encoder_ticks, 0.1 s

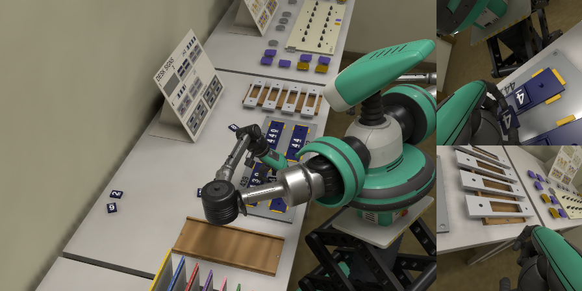R joints 86 107 -85 135 55 -54 56, 420 -398 821, -2 0 -100, 96 -26 -2, 30, tips 16 16 107, 16 78 107, 6 44 74, -10 40 66, -21 39 60. L joints 87 64 -81 129 112 -78 -84, 326 125 820, 13 -5 -99, 80 60 7, 21, tips 17 -22 107, 17 -70 107, 6 -45 62, -10 -42 56, -22 -42 51. Torso joints 160. Base. Camera -510 1179 2023, 57 -54 -62, -69 -73 0
3031,3269,1077,3579,2676,1430,2683,30,16,16,107,16,78,107,6,44,74,-10,40,66,-21,39,60,3039,2774,1123,3516,3325,1161,1091,21,17,-22,107,17,-70,107,6,-45,62,-10,-42,56,-22,-42,51,160,0,0,2048

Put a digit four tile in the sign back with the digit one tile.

3031,3269,1078,3579,2675,1430,2683,30,16,16,106,16,78,107,6,44,74,-10,40,65,-21,39,60,3024,2725,1110,3541,3297,1165,1087,5,18,-29,104,18,-62,104,6,-45,62,-10,-42,57,-22,-42,51,160,0,0,2048
